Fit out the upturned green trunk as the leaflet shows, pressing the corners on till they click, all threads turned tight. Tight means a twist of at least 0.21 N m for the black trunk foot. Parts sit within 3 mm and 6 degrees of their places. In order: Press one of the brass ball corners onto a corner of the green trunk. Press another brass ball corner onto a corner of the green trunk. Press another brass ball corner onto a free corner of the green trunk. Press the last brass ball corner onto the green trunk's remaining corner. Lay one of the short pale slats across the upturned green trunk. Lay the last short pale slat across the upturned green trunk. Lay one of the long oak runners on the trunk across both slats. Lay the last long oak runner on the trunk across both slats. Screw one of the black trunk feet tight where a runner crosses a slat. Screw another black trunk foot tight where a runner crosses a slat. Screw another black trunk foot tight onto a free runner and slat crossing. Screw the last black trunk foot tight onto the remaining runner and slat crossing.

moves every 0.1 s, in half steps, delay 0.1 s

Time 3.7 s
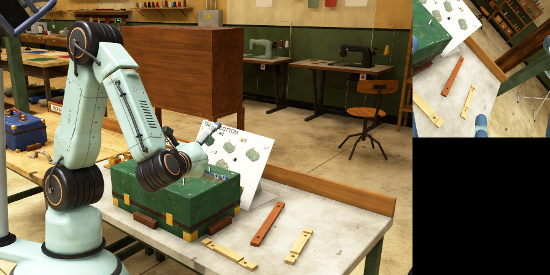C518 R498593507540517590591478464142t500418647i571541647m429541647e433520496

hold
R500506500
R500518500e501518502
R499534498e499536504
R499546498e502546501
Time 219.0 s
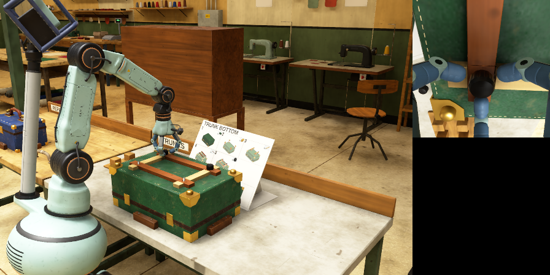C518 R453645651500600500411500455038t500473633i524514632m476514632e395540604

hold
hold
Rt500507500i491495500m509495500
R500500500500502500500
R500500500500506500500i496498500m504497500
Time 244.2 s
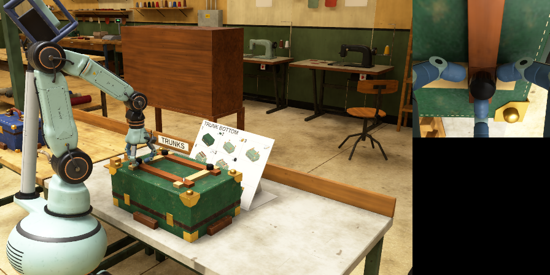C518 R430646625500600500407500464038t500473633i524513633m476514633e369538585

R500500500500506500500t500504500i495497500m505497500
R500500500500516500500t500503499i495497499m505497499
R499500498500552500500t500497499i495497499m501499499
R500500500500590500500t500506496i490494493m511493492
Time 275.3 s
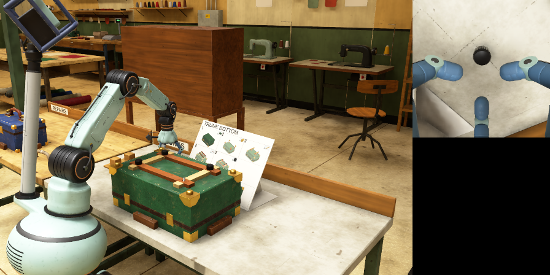C518 R450675715500600500535500594045t500470632i527515632m474516633e415571648

hold
R498520499
R498544499
R498558499
R498560499
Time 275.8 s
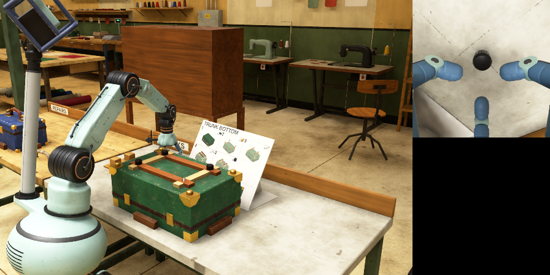C518 R450681715500600499535501594045t500470632i527515632m474516633e416574650

R498548499
R498532499
R500516500502500499500
hold
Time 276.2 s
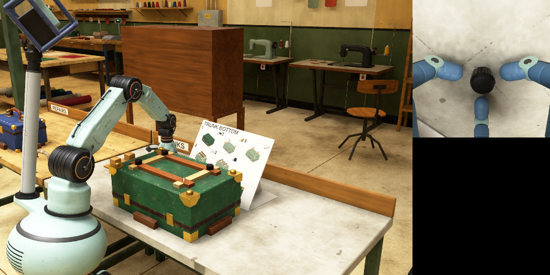C518 R449691715500600500535500594045t500470632i527515632m474516633e418578653

hold
R500500500
Rt500503500i496498500m504497500
hold
Rt500506500i496498500m504497500
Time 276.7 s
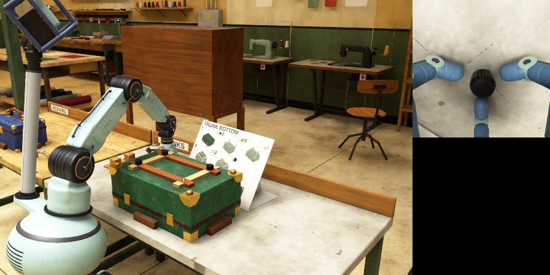C518 R449691715500600500535500594040t500472632i524514632m476514633e418578652

Rt500505500i496498500m504497500
Rt500504500i496498500m504497500
Rt500503500i496498500m504498500
Rt500503500i496498500m505498500
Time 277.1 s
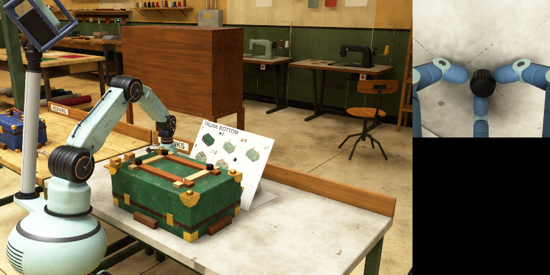C518 R449691715500600500535500594029t500477632i520512632m481511633e418578652

Rt500503500i496498500m505498500
Rt500503500i496497500m505497500
Rt500499500i500499500m501499499
Rt500504497i493496496m507496495
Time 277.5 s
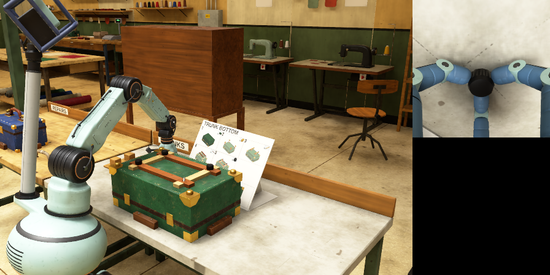C518 R449691715500600500535500594024t500479633i518510633m484509634e418578652

Rt500509494i487493491m513493490
Rt500513492i482491487m517490487
R500496500m516491488
R500472500
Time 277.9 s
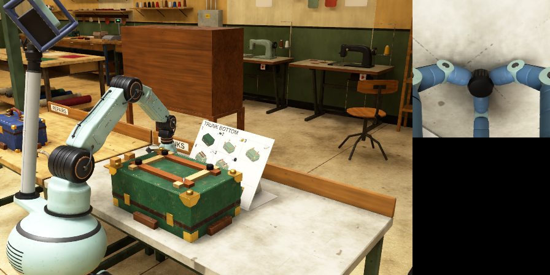C518 R449691715500600500535500594022t500480631i517509632m485509632e418578652

R500444500
R500418494500502500500
R503402487
R506396476500502500500
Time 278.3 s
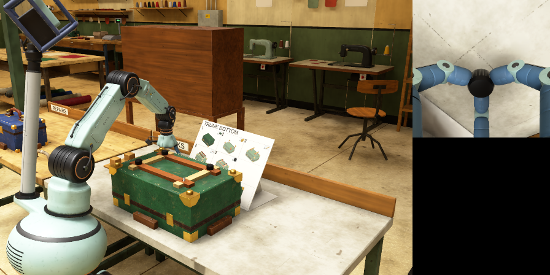C518 R449674713500600501536499593022t500480631i517509632m485509632e415569646

R509400464498502501500
R511406451498502501500
R515414440498502501500
R516424429498504501500
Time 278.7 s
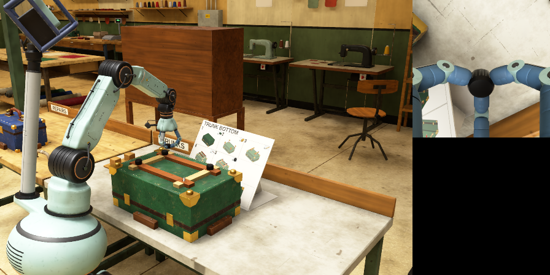C518 R452653703500600500538500593022t500480631i517509632m485509632e411557634

R516432421
R518438414500502500500
R521446409
R522454405498502501500
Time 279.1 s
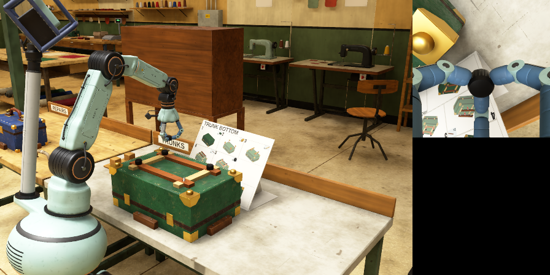C518 R456639684500600501539499592022t500480631i517509632m485509632e406548619

R521462403498504501500
R522468400
R524472398498502501500i483492487m515490488
R522478399498502501500
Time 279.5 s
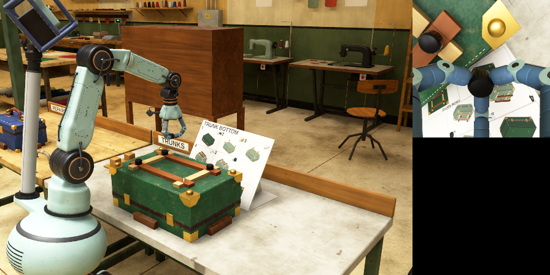C518 R461632662500600501541499591022t500480631i517509632m485509632e399542607

R521482397498504501500
R523488396
R525492394498502501500
R523496396
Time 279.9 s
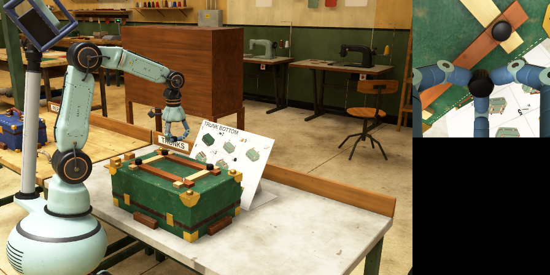C518 R465629642500600501543499590022t500480631i517509632m485509632e394540602

R523498396498502499500
R525502396498504499500
R525504394
R525508394498502501500
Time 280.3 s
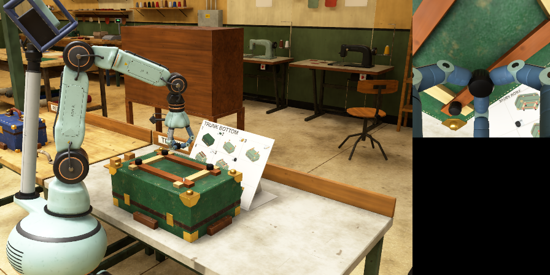C518 R470629616500600501545499589022t500480631i517509632m485509632e390539600

R523512394498502501500
R525516394498502499500m514489489
R524518398498504499500
R519520412
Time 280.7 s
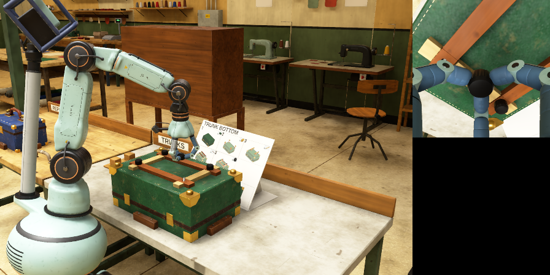C518 R475632593500600501547499589022t500480632i517509632m485509632e395540599

R517518425
R511512456
hold
hold
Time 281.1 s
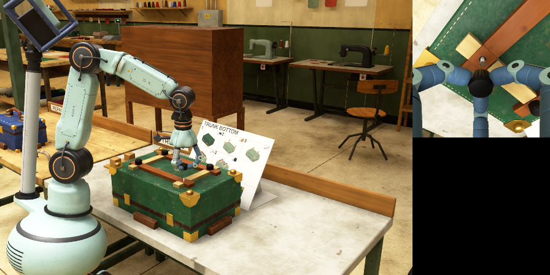C518 R477634583500600500547500588022t500480632i517509632m484508632e399540598

hold
R502518501
R503534503
R504536505
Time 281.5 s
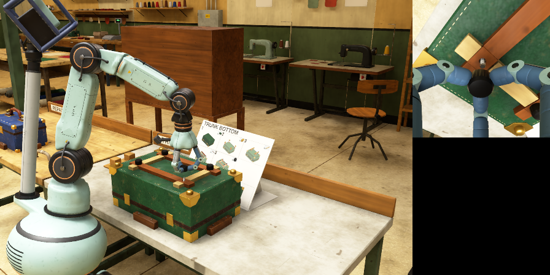C518 R478638583500600500547500588022t500480632i517509632m484508632e400541598

R501532504
R499522502
R501508502
R498502501
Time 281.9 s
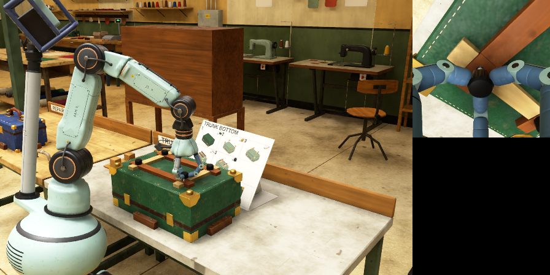C518 R478643584500600500547500588022t500480632i517509631m484508632e403541598

R498504499
R499504496
R501504498
R502506499i483493488m515490489
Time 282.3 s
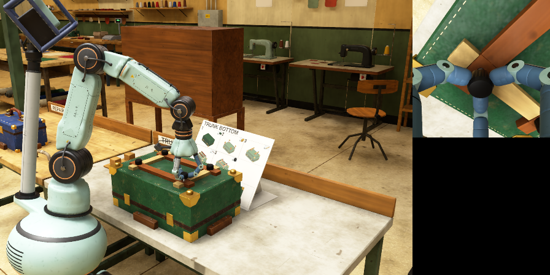C518 R478643583500600500547500588022t500480631i517509631m484508632e402541598

R502508501
R502510501
R502506499t500510494i484494489m514491490
Rt500511493i483493488m515491488
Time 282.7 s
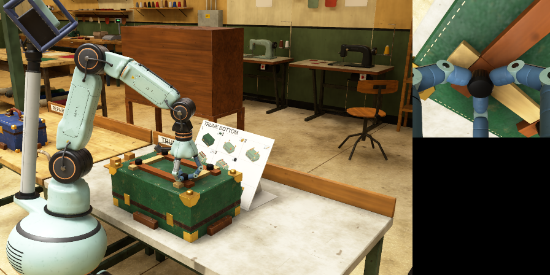C518 R478645583500600500547500588022t500480632i517509631m485508632e403541598

hold
Rm515491489
hold
Rt500509495i486494491m512493492
Rt500503499i495498498m504497498
R502500501500498500500t500499500i501500500m499500500
R502500499500496500500t500497500i503502500m497502500
R500500500502496499500t500495500i504503500m496503500
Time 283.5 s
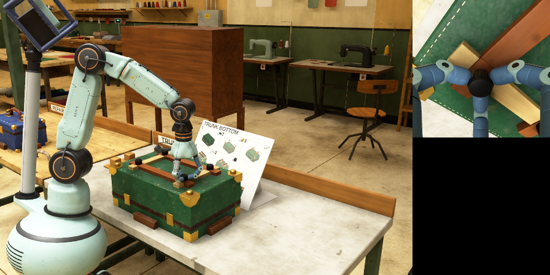C518 R478645584500600500546500589024t500478632i518509632m484508632e403541598

R498500499502496499500t500493500i506504500m492505500
R496500499500488500500t500495500i504503500m494504500
R498500499500452500500t500498500
R500502500500416500500i501501501
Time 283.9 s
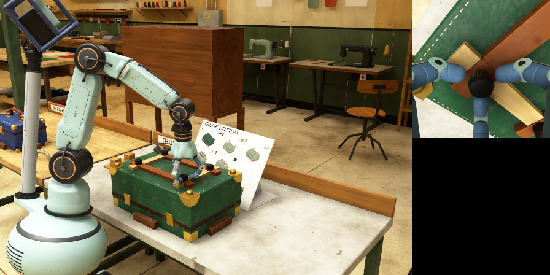C518 R477645583500600500536500593038t500472632i523513632m477513632e403541598

R500502500500398500500t500501501
R500502500500394500500
R500500500500394500500
R500500500500394500500
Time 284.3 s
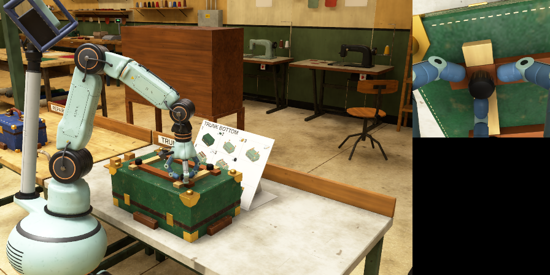C518 R477645583500600500472500596039t500472633i524514633m476514632e403541598

R500502500500396500500
R500502500500402500500
R500500500500438500500
hold
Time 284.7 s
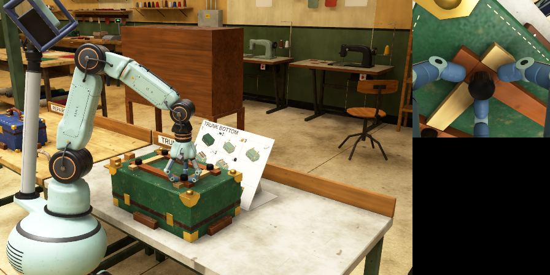C518 R477645583500600500409500543039t500473633i524514633m476514632e403541598

hold
hold
Rt500510500i491495500m509495501
R500500500500502500500t500507497i491495496m508496497
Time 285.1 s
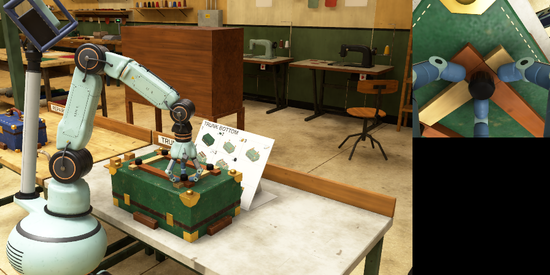C518 R477645583500600500408500539038t500473633i524514633m476513632e403541598

R500500500500506500500t500503499i496498499m503498500
R500500500500516500500t500499500i499499500m504498500
R500500500500552500500t500507496i488493492m513493492
R500500500500590500500t500517489i476486480m523486480
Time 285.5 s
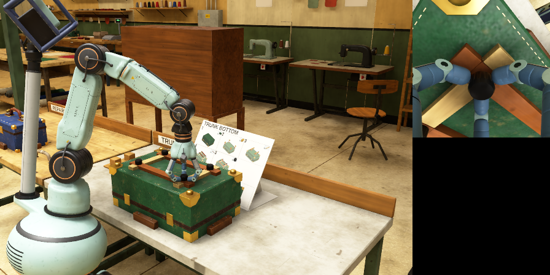C518 R477645583500600500413500550025t500479632i518510632m483510632e403541598

R500500500500606500500t500522483i471484471m528483470
R500500500500608500500t500520485i472485473m527484472
R500498500500608500500i473485474m527485473
R500498500500610500500t500519487i474485476m526485475
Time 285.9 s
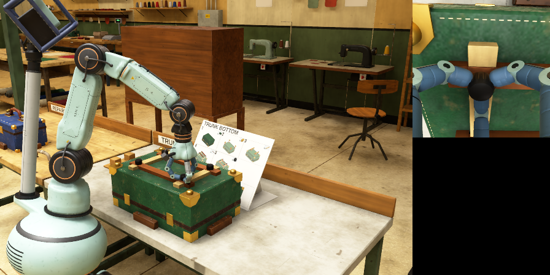C518 R477646583500600500485500599021t500481631i516509631m484509631e403541598

R500498500500610500500t500517488i475485478m525486477
R500498500500608500500t500516489i477486480m523486479
R500498500500610500500t500515489i478487481m522487480
R500498500499610498500t500514490i479488482m521488481
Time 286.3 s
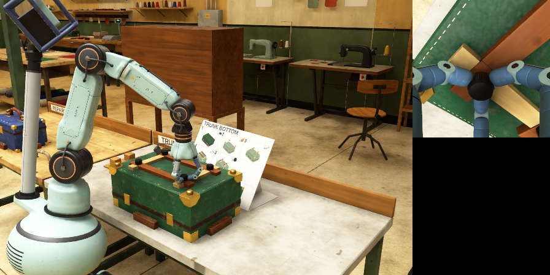C518 R477646583499600500564500577021t500481631i516509631m484509631e403542598

R500498500499608498500t500513491i480488483m520489483
R500498500500608500500i480488484
R500498500500610500500
R500500500498610499500m520489484
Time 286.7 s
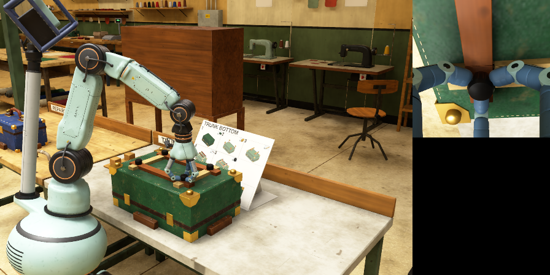C518 R477646583500600501600500505021t500481631i516509631m484509631e403541598

R500500500498608499500
R498498501498610501500
R498500501500610500500
R498500501500610500500
